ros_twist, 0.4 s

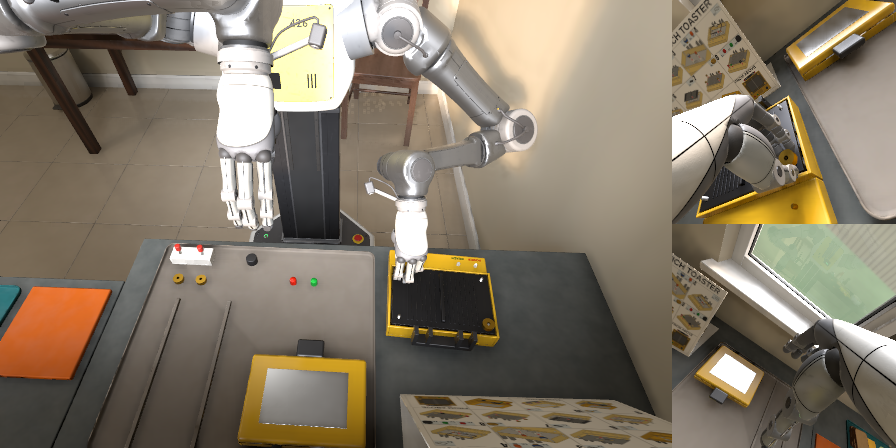R 561 38 443, 0 0 -100, 100 0 0, 104, tips 9 -10 133, 25 112 135, 7 113 135, -11 113 131. L 440 272 69, 0 1 -100, -100 -9 0, 18, tips 16 -33 134, 26 -66 135, 7 -68 135, -11 -44 68. Base. Camera 949 150 836, -64 -3 -77, -4 100 0

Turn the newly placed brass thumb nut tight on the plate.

right_twist: {linear: {x: 0.000, y: 0.002, z: 0.000}, angular: {x: 0.00, y: 0.00, z: 0.00}}
right_gripper: {position: 0.104}
right_thumb: {thumb_x: 0.000, thumb_y: 0.000, thumb_z: 0.000}
right_index: {index_x: 0.000, index_y: 0.000, index_z: 0.000}
right_middle: {middle_x: 0.000, middle_y: 0.000, middle_z: 0.000}
right_ring: {ring_x: 0.000, ring_y: 0.000, ring_z: 0.000}
left_twist: {linear: {x: 0.000, y: -0.003, z: -0.001}, angular: {x: -0.02, y: 0.02, z: -2.15}}
left_gripper: {position: 0.003}
left_thumb: {thumb_x: 0.000, thumb_y: -0.003, thumb_z: -0.003}
left_index: {index_x: 0.000, index_y: 0.000, index_z: -0.001}
left_middle: {middle_x: 0.000, middle_y: 0.000, middle_z: 0.000}
left_ring: {ring_x: 0.000, ring_y: -0.003, ring_z: -0.003}
cmd_vel: {linear: {x: 0.000, y: 0.000}, angular: {z: 0.000}}
